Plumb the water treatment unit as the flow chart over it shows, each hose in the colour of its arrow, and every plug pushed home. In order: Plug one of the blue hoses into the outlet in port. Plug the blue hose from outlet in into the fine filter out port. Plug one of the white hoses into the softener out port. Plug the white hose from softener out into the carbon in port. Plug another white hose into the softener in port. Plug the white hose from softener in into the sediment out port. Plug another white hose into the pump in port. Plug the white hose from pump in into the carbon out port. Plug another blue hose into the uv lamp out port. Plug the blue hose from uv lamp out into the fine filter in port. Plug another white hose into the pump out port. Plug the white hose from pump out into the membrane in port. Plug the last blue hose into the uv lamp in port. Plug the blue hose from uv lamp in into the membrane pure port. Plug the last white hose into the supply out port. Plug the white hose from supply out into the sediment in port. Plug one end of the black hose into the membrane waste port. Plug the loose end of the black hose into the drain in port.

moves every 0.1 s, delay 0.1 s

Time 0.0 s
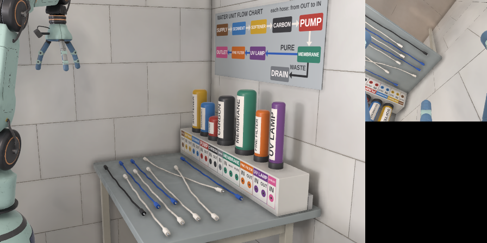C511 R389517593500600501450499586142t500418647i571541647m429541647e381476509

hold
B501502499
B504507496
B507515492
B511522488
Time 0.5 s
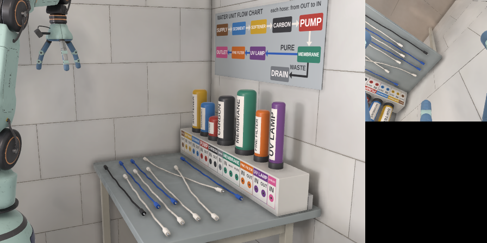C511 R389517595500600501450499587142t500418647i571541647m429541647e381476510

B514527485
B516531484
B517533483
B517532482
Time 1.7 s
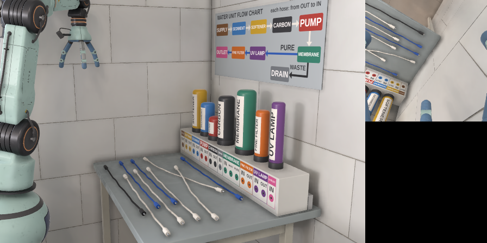C511 R398517626500600501460499592142t500418647i571541647m429541647e381476543

hold
hold
hold
hold
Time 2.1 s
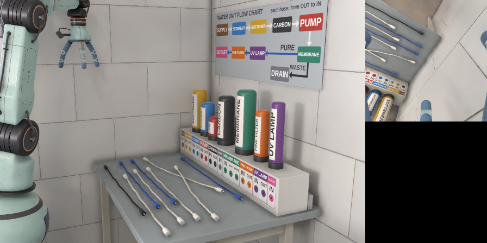C511 R398517625500600501460499592142t500418647i571541647m429541647e381476543

hold
R500504500e500503500
R500511500e501511500
R500519500e502518500
R500524500e502521499
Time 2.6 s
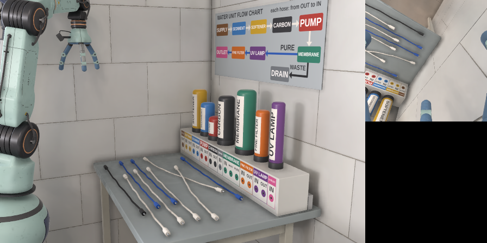C511 R398521625500600501460499592142t500418647i571541647m429541647e381478543

R500526500e502521499
R501524500e503521499
R500522500e503521500
R500519500e504521500
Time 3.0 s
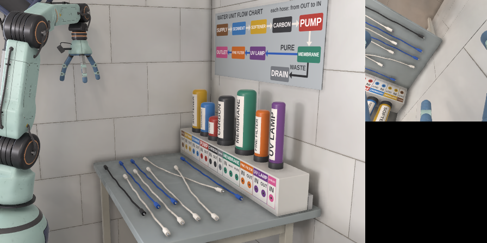C511 R398531625500600501460499592142t500418647i571541647m429541647e382488542

R500512500e505521501
hold
R499500500
hold
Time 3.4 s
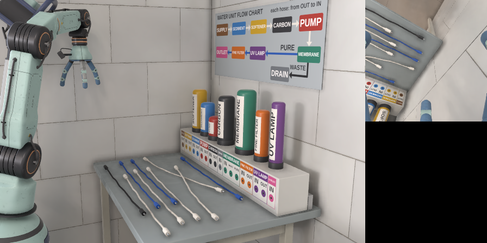C511 R398535625500600501460499592142t500418647i571541647m429541647e384496542

hold
hold
R508504497500501500500t500508500i493496500m507496500
R516508493501503499500t500512500i490494500m510494500
R526512489501507498500t500511500i490494500m510494500
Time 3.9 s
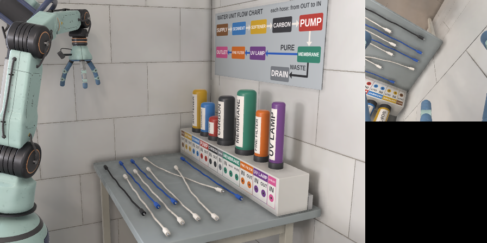C511 R399536625500600501461499592142t500420647i569540647m431540647e383495542

R534516485501509497500t500509499i491495499m509495499
R538518484501510496500t500506500i491495500m509495500
R538518484502510495500t500505500i490495500m510495500
R538518483502510495500t500505500i490494500m510494500
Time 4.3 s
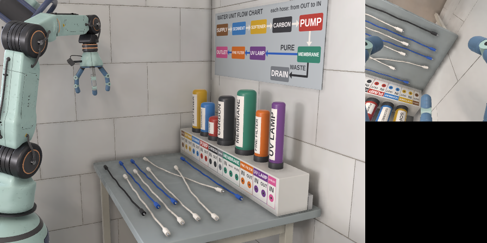C511 R413543620504600503472499596115t500434647i556532647m444532647e381495538

R538518483501510496500t500507500i490494500m510494500
R538518484501510496500t500508500i490494500m510494500
R538518485500510495500t500508500i490494500m510494500
R538518484500511495500t500508500i490494500m510494500
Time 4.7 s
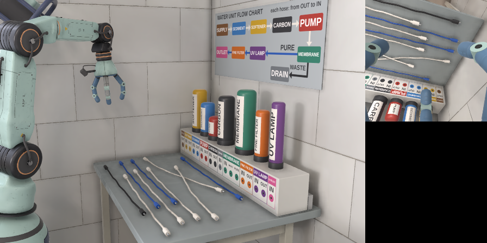C511 R430551613510599504487497599092t500441647i545526647m455526647e378494537

R538519484501511495500t500508500i490494500m510494500
R538519484501510495500t500509500i490494500m510494500
R537519484500510496500t500511500i495497500m505497500
R537519485499510496500t500512500i495497500m505498500
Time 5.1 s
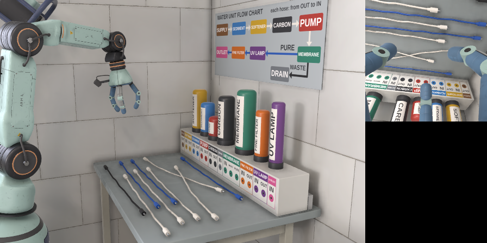C511 R447559606517599503502497600068t500451647i533519647m467519647e378494540

R538519485499510495500t500512500
R538519484500510495500t500504499i492495498m508495498
R538519484500511495500t500515495i479488491m521487491
R538519485499511495500t500503500i501501500m499500500
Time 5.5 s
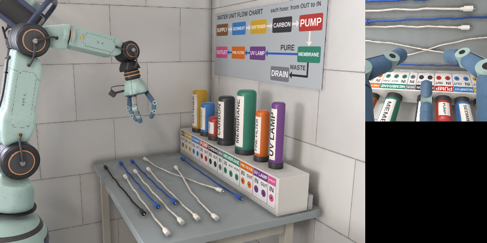C511 R464567599522598500517496598051t500464647i528516647m472517647e383495545

R537519485499510495500t500501501
R537519485499510495500
R537519484499510496500
R538520484498510496500
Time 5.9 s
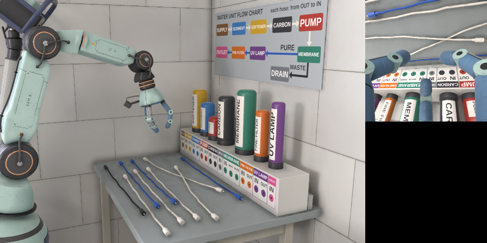C511 R480575592528596495532496595047t500468646i527516646m473515646e391497550

R538520485498510495500
R537520485498511495500
R537520484499511496500
R537521484499510496500
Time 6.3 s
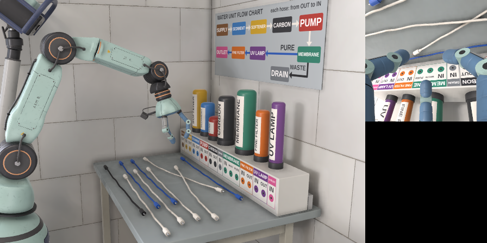C511 R497583585532594488546496588050t500467647i529517647m471516647e402502555

R537521484498510496500
R537521485497510496500
R536521485497510495500
R536522484498510495500
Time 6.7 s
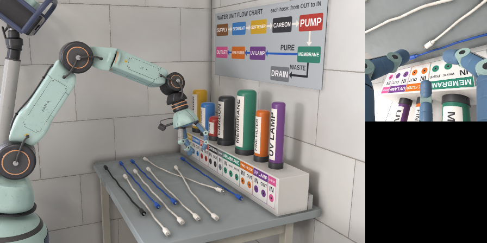C511 R513592578534592481559495580050t500467647i529517647m471516647e415510559

R536522484498510496500
R536523484497510497500
R535524484497510496500
R533525483497510496500
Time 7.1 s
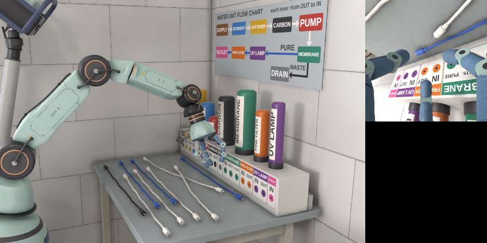C511 R529602572535590472571494570050t500467647i529517647m471516647e429521561

R530525484497509497500
R523523488498507497500
R515517491499504498500
R507508495499502499500
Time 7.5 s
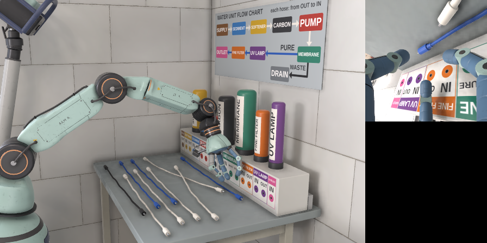C511 R542613565534587464579494560050t500467647i529517647m471516647e440535563

hold
hold
hold
R506504493503501493500t500505500i496497500m504498500
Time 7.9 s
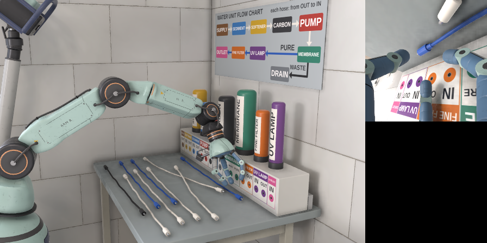C511 R544615564534586463580494559050t500467647i529517647m471516647e442538563

R512509486506502487500
R511513487505501489500t500505500i496497500m504498500
R507516493503501494500t500505500i496498500m504498500
R504517498501501498500t500505500i496498500m504498500
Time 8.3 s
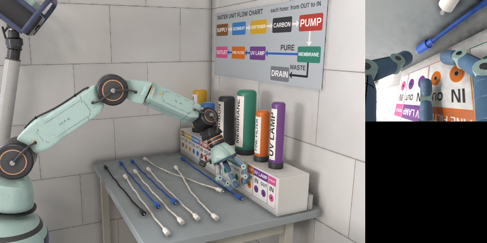C511 R548618560544584467580480557042t500472647i525514647m475515647e441535560

R501514500499501501500t500505500i496498500m504498500
R500510500498500503500t500505500i496498500m504497500
R500509500498500505500t500505500i496498500m504497500
R501512501497500508500t500505500i496498500m504497500
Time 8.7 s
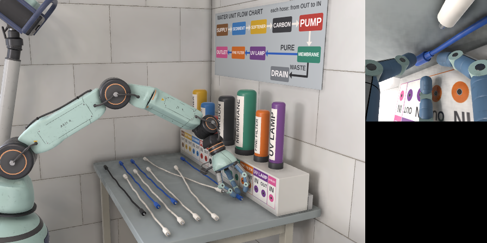C511 R549624559543584466581481556031t500478647i521512647m479512647e444539560

R501517501496500510500t500505500i497497500m505498500
R501516500497500507500t500505500i500497502m505498500
Ri502497503m505498500
Rt500498501i502497503m505497500
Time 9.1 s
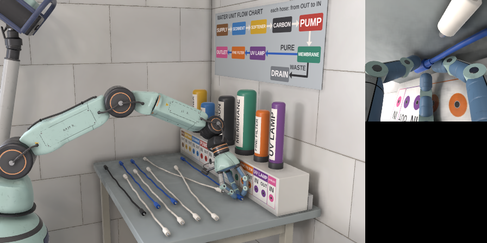C511 R548626559535586463582491557017t500484646i510511644m484509647e447546562

R501514499500500501500i501496502m505497500
Ri501496502m505497500
Ri505498502m501499500
Rt500510496i491490493m516491490
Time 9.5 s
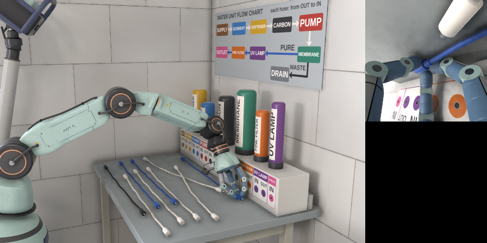C511 R548626559534586462582492557012t500484646i507509645m488507648e448546562

Rt500506498i496493497m510494494
Rt500505499i498494498m507495496
hold
hold
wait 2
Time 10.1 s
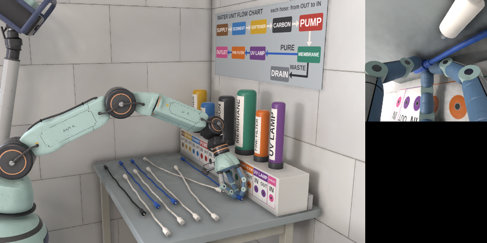C511 R548627559534586462582493557010t500485645i507509645m491507646e448547562

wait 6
R501506500t500502499i499497499m503497498
R501501500t500500499i499500500m501500500
R501500500t500498500i502501500m498501500
Rt500497500i503502500m497502500
hold
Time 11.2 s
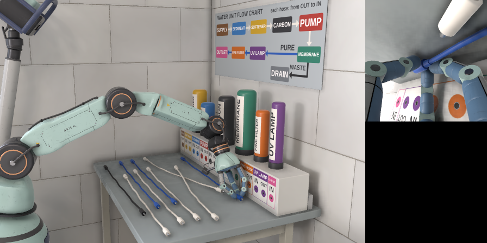C511 R549626559534586462582493557012t500483645i507509645m490508646e447546562

hold
R500500500t500499500i502501500
hold
Rt500501500i502501501
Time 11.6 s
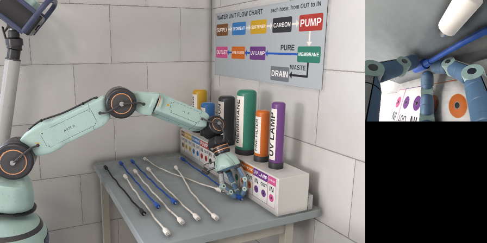C511 R549626559534586462582492557016t500481645i509510644m488509646e447546562

Rt500503500
Rt500502502i503496503m503496501
R500503498500499500500t500502501i502496502m503496500
R500506497t500503501i501496502m504496500
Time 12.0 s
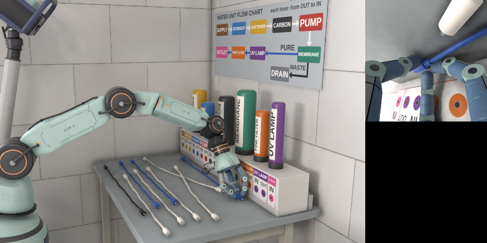C511 R549626559534586462582492557015t500483646i510511645m488509647e447546562

R500509497t500498500i500496501m501499499
R500512498i500496501
R501513498500499501500t500499500i503498501m502498499
Rt500513495i488489491m519489488
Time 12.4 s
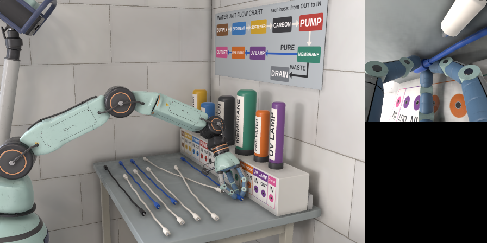C511 R548626559535586463581492557011t500483645i507509645m489507647e447546561

Rt500526486i474480476m534480472
Rt500529482i470478470m536479466
hold
Rt500528482i471478470m533478466
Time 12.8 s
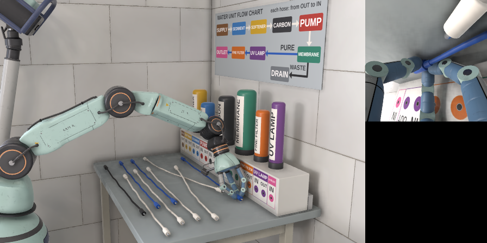C511 R548627559535586463581493558007t500486644i505508644m493507646e447546561

R501509499t500529481i471478469m534477465
R499495497501499501500i470477468m534477464
R497479495500496501500t500530480i470477467m535476463
R496467492499486501500t500528482i471478470m533477466
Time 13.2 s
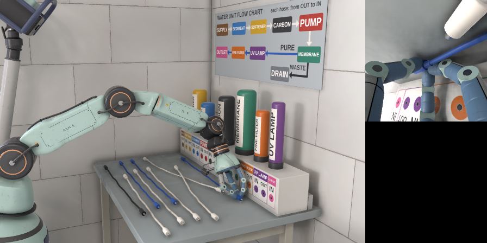C511 R548626558534586463581493559006t500486644i505508644m494507645e447545561

R495466489499477503500t500524487i476481478m528480474
R497471484498474504500t500520489i480483482m524482479
R499476481497473504500t500517492i484486487m520485484
R500482478497474503500
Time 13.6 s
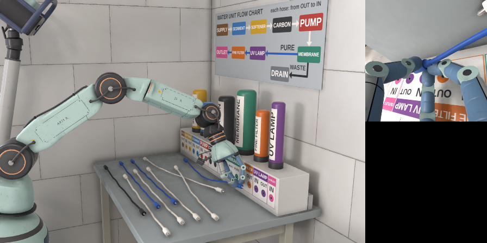C511 R547613554541587472561497579006t500485645i505508644m494507645e440532556

R500487476497475503500t500518491i483485486m521484483
R499492475496476502500t500520490i482485485m522484482
R498496475496477502500t500520489i481484484m523483481
R498499475497478501500t500521488i480484483m524483479
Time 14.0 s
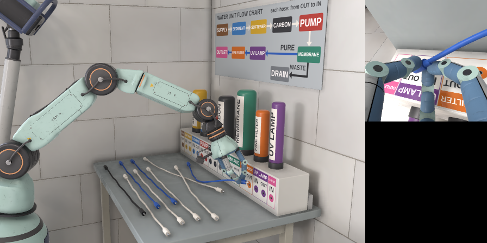C511 R547607544546587483527504596006t500485646i505508644m494507646e436525549

R499500476497479501500t500522487i480483482m525482478
R499502477496480501500i479483481m526482477
R500504478496480500500t500523486i478482480m526481476
R502506478497480500500t500524486i477482479m527481475
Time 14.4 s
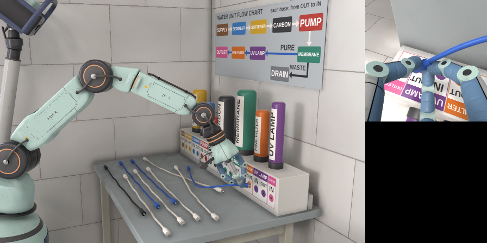C511 R546607534548587493496510599006t500485645i505508644m494507646e434523542

R506508479497479500500t500524485i476481478m528481474
R511513483496478499500
R515517488496477499500
R516516494497481499500
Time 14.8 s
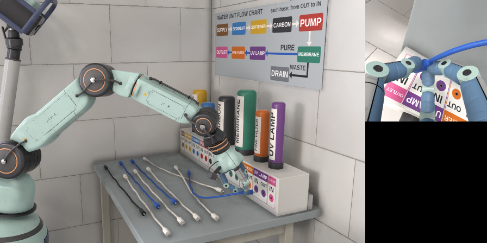C511 R549610525549587504467515593006t500485645i505508644m494507646e438527536

R514513498498486499500i476481477m528480473
R508508501499492499500
hold
hold
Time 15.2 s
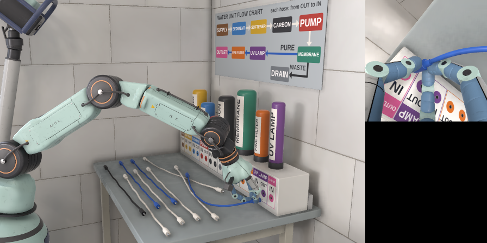C511 R555616524548587512448518583006t500485645i504508644m494507646e443534532

hold
R504500501499499499500
R508500503498497499500
R510501504498496499500
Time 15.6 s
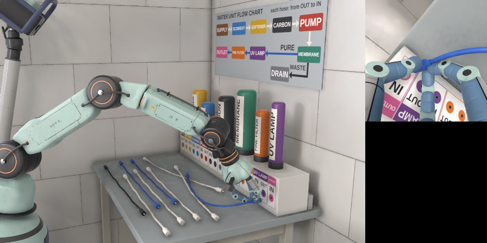C511 R555616524549586512447519583006t500485645i504508644m494507646e444535532

R510501504498497499500
R510501504498498499500
R510500504499498499500
R508501503
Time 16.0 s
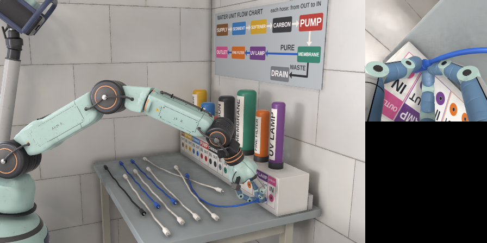C511 R560616526550586511444522580006t500485645i504508644m494507646e446538533

R507500502
R506500502
R505500502
R506500503t500527483i473479472m532478467
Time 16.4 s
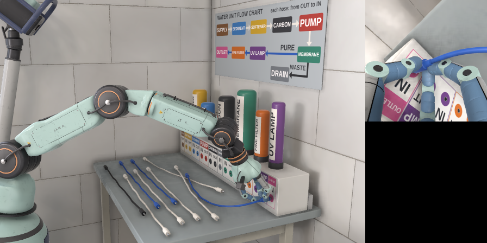C511 R563616527550586511443523579006t500486645i505508644m494507646e448542533

R507500503t500530480i470477467m534477462
R508500504500499500500t500532477i467476462m536475458
R509500504
R510500505t500532477
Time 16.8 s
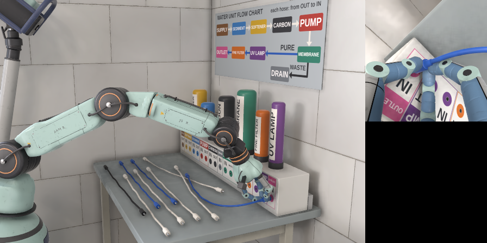C511 R564616527549586512442522579006t500487644i505509644m495508645e449544532

R511500505
R511501505
R511502506500500499500
R511502506
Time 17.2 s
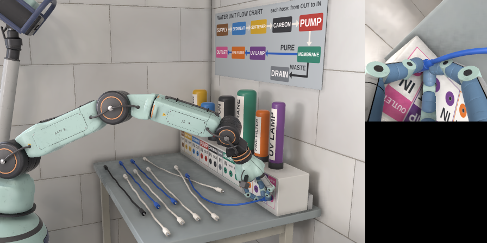C511 R565616528549587512442522578006t500488644i506509644m496509645e450546532

Rt500529479i467475464m534474460
Rt500528480i467475465m533474462
Rt500526482i466475465m531474463
Rt500520488i472480476m526480474
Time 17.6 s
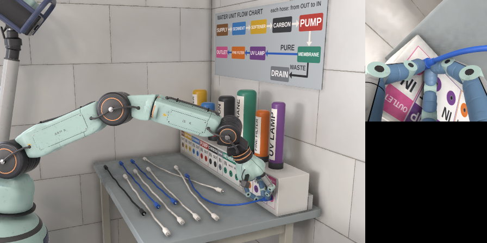C511 R565615528549587511442522579005t500490642i508510644m498509645e451547532

R505503503t500507497i489492494m510492493
R500503501t500499500i500500501m499500500
R500504501t500497500i502501500m497502500
R499503502t500496500i504502500m496503500
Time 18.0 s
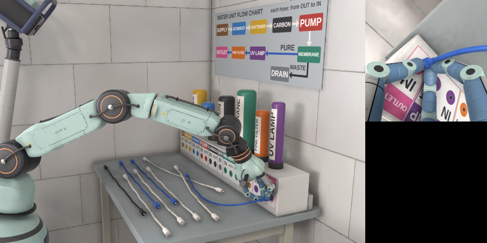C511 R565615528550586511442523578008t500488643i509511645m496509646e450545533

R493495502t500480502i518507500m480509500
R484486502500502501500t500474503i520507501m479507501
R476480506498509504500i515504501m481505501
R473479512497516507500t500495501i507501501
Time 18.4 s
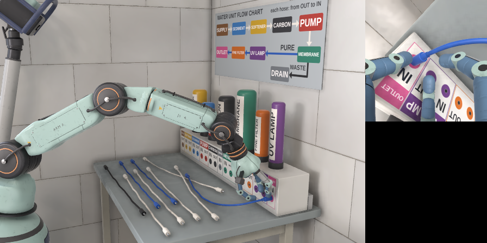C511 R560612529549587510444522580044t500467646i524517646m479516646e447540534

R474482518497520510500t500503501m495500501
R476486521498523511500
R476489525498525512500
R476490528498526512500m499500500
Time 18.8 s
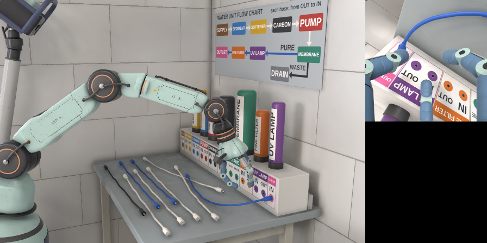C511 R549605536537593494468519593050t500466647i528517646m472517647e441530541

R476492531500527513500
R477494533501527513500
R478496534503527513500
R478498534504528512500
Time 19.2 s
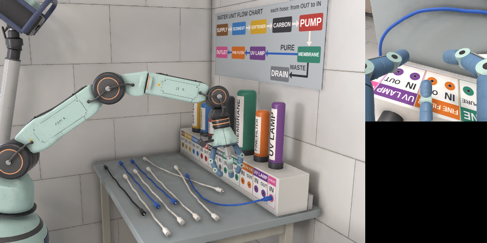C511 R538602549515597484503516599050t500467647i528517646m471517647e442533549

R478499534505528512500
R478499535506527512500
R478501535508527511500
R478502535509527510500
